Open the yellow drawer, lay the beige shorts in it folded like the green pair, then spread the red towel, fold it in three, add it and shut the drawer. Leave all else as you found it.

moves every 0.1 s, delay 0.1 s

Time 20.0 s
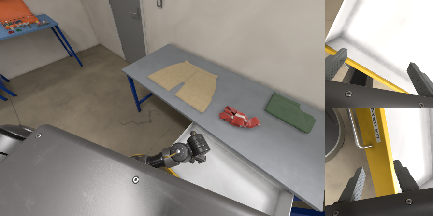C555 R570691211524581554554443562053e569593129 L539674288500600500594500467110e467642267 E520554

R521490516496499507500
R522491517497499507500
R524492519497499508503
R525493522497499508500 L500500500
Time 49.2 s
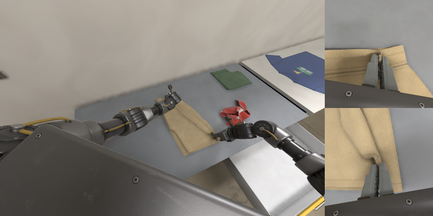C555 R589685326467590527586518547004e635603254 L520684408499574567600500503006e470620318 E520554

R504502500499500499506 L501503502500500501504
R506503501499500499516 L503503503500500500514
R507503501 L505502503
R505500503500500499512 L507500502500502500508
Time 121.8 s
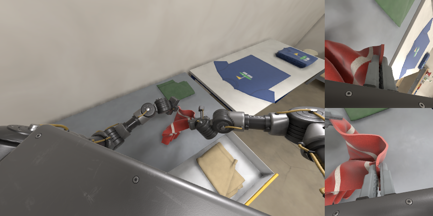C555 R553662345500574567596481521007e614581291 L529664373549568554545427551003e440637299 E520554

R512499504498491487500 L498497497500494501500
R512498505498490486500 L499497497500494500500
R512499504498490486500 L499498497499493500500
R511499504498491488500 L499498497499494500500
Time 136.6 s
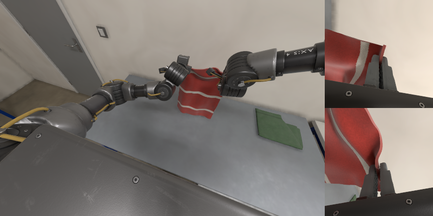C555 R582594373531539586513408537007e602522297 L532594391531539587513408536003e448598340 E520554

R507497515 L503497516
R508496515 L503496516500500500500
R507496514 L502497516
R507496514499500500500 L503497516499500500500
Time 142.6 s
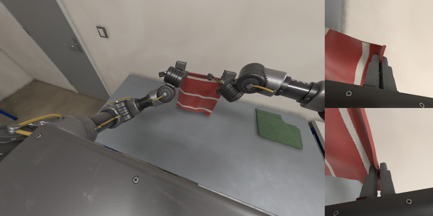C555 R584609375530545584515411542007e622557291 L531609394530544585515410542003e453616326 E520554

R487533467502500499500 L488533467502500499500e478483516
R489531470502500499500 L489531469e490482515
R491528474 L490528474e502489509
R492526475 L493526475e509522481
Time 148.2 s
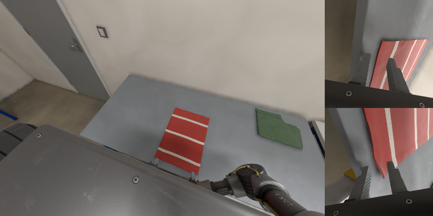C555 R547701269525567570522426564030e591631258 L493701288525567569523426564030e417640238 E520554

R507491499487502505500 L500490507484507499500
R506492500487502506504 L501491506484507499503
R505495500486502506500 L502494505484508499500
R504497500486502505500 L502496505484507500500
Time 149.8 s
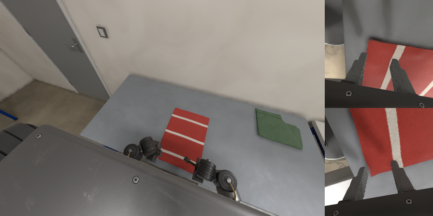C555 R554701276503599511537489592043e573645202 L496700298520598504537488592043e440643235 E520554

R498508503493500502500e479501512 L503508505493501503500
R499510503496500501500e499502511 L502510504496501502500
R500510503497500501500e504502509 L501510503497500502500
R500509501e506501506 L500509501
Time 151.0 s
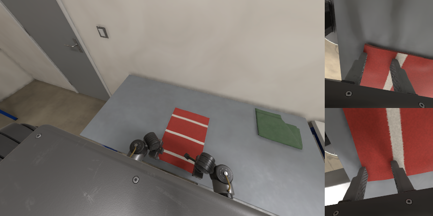C555 R554707278501600500537500593042e563646208 L497706301516598494537500593042e452644240 E520554

R502503505500500501490 L502504504500500500490
R502504505500500500490 L502503505500500500490
R501504504500500500490 L502503505499500500490
R502503504500500500490 L502503505500500500490
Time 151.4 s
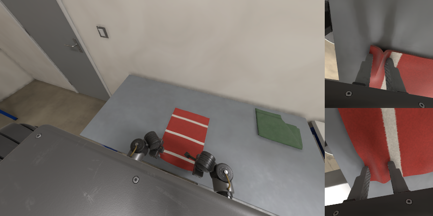C555 R555707279500600500537500593033e563646210 L498706302516599494537500593018e453644241 E520554

R502503505 L502503504500500500492
R502504505499500500490 L502503504500500500493
R501503505499500500490 L502503504
R501503504500500500490
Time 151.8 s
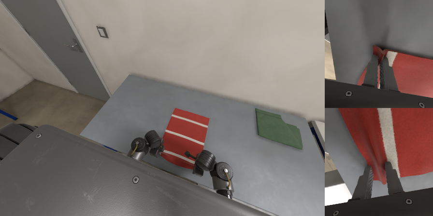C555 R555707281500600500537500593022e563646211 L499706303516599494537500593006e453644243 E520554

R501504502500500500492
R500504500500500501493
L501504501500500500490
hold
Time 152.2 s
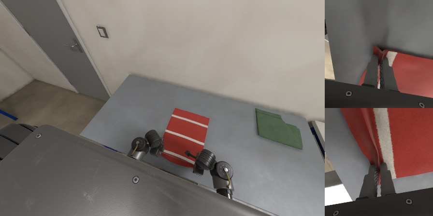C555 R555707281500600500537500593008e563646212 L499706304516599494537500593005e453644243 E520554

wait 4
Le498499494
Le497499492
Le496499490
hold
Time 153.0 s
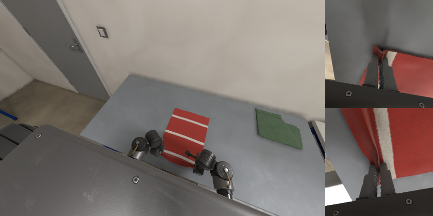C555 R555706282500600501537499593008e563646211 L499706304515599494537500593005e453644243 E520554

hold
hold
hold
hold
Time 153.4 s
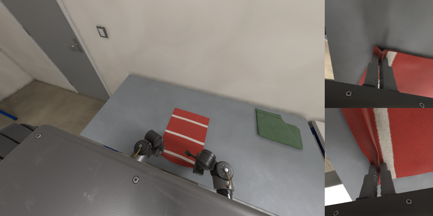C555 R555706281500600501537499593008e563646211 L499706304516599494537500593005e452644241 E520554

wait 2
Re505500496
Re506500492 Le503500503
Re507500490 Le504500502
Re507500490 Le504500502
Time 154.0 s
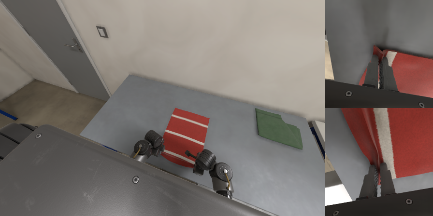C555 R555706281500600500537500593008e563646210 L499706304516599494537500593005e452644241 E520554

Le504500502
Re507499492 Le504500502
Le504500502
Re508499494 Le504500502
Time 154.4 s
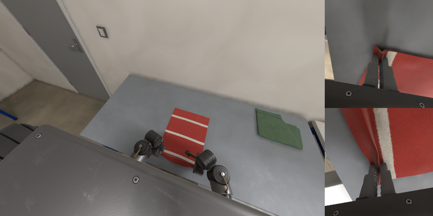C555 R555706281500600500537500593007e564646207 L499706304516599494537500593005e452644241 E520554

R500503500 L500503500
R500498500499500500500 L500498500499500500500e501502505
R500491501e498500501 L501491501498500500500e497502509
R501485503498500501500e495500503 L501485504498500500500e494502512
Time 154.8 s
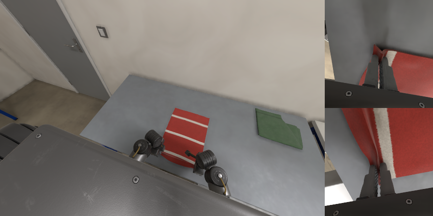C555 R555706281500600499537500593006e565645205 L499705304515599494537500593005e452644241 E520554

R501482504498500501500e493500506 L502479501497500500500
R502483505498500501500 L502477500497500500500
R502484506498500500500 L502481504
R502485508498500501500 L503485508498500501500
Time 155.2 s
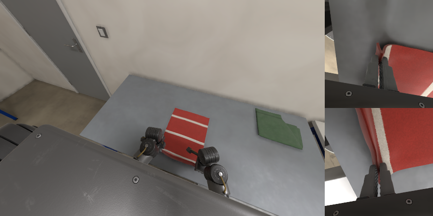C555 R556698283498600497537503593006e562646207 L500698306515598490537503593005e450645246 E520554

R504486510498500501500 L504485510498500501500
R505486511498500501500 L505486511498500501500
R506486512498500500500 L506486512498500501500
R505488514498500500500 L506488513498500501500
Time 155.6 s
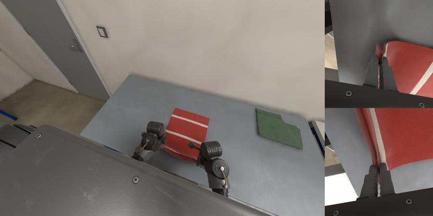C555 R558692287497600494537506593006e559646212 L501692310514598488537506593005e450645253 E520554

R506489515498500500500 L506489515498500501500
R507491515498500501500 L506491516498500501500
R507492516498500501500 L507492516498500501500
R506493517498500501500 L507493516498500500500
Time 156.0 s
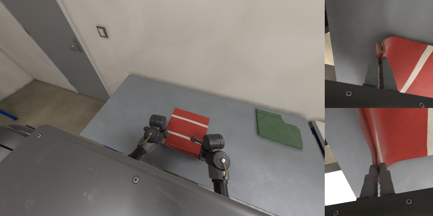C555 R560688293496600492537509593006e559645220 L504688316512598485537509592005e454645261 E520554

R507494518498500500500 L508493518498500500500
R507495518498500500500 L508495519498500501500
R508497518498500501500 L508497519498500501500
R508499518498500501500 L507499518498500501500
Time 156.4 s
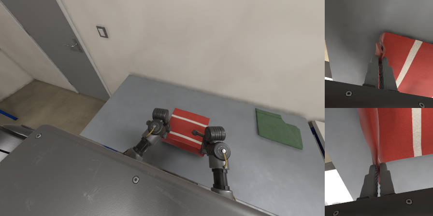C555 R563686301496599489537512592006e559644230 L507685323511598482537512592005e459644269 E520554

R508500518498500501500 L507500518498500501500
R508501518498500501490 L507501518498500501500
R507503519 L508503518
R507504518499500500500 L508504518498500500500
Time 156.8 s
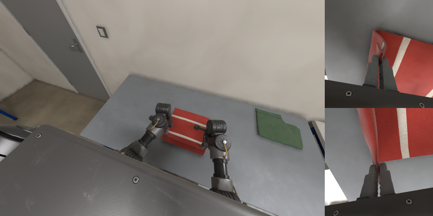C555 R566686308494599485537516592006e560643239 L510685331510597479537515592005e464642276 E520554

R507504517498500500500 L507504517498500501500
R507505516498500501500 L506505516498499501500
R506506515 L506506514
R500500500500500500500 L500500500500500500500
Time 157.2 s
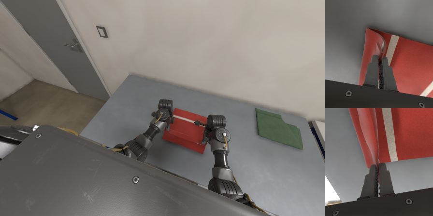C555 R569688315493598483537518591005e563640247 L513688338510597477537518591005e470639283 E520554

hold
hold
hold
hold
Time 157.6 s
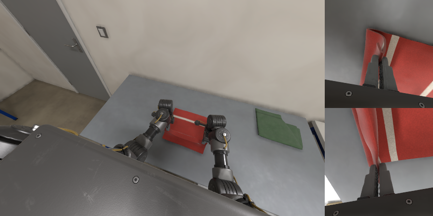C555 R569687315494598484537518591005e563640248 L512687338510597477537518591005e470639284 E520554

hold
hold
hold
hold
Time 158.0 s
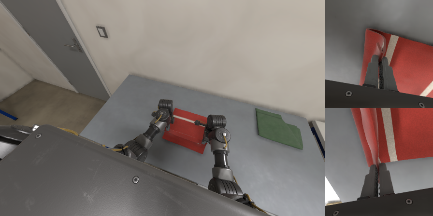C555 R569688314494598483537518591005e563640247 L512687337510597477537518591005e470638283 E520554

hold
R500500500
hold
hold
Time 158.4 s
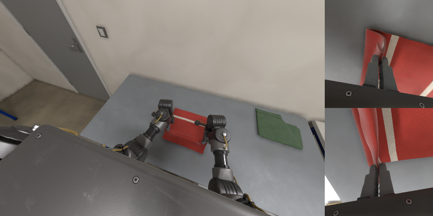C555 R569688314494598483537518591005e563640247 L512687337510597477537518591005e470639283 E520554

hold
hold
hold
hold
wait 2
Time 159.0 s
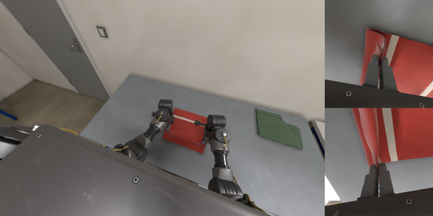C555 R569688314494598483537518591005e563640247 L512687337510597477537518591005e470639283 E520554

hold
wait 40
R502505506501500500500 L502505506503501504500
R505510512502500499500 L505511511506501507500
R506513514503500499500 L507513514507501509500
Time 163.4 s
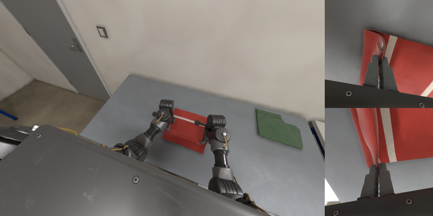C555 R569689316494599484537517591005e563640248 L513689339506598480537517591005e470638284 E520554

R505513513504500499500 L506513513507501509500
R504512511504500499500 L504512511508501509500
R504511509503500499500 L502511509508501508500
R503511506504500499500 L501511507506501504500
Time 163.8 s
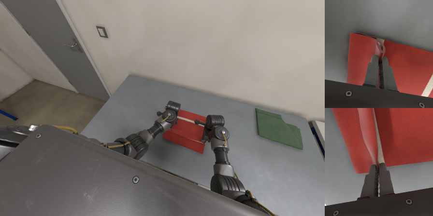C555 R571694321495599489537512592005e565639250 L515694344492599490536512592005e470636290 E520554

R502512505504500498500 L502512506505501501500
R502512504504500498500 L502512505504500499500
R502511504504500499500 L502511504504500498500
R501511503504500499500 L502510503504500498500
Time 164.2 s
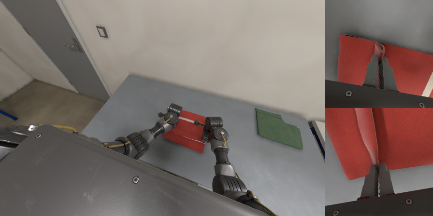C555 R572699323498600494537507593005e567639250 L516699346490599496537507593005e471635291 E520554

R501510503504500498500 L501510502504500498500
R501508503 L501508502
R501507502502500499500 L501508502502500499500
R501506501502500500500 L501506501
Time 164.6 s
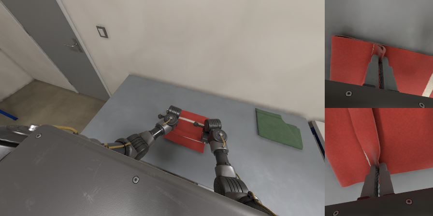C555 R573703325499600498537502593005e569639249 L516703347493600501537502593005e471636290 E520554

R501506500502500500500 L499506500501500500500
R500504500 L499504500501500500500
hold
hold
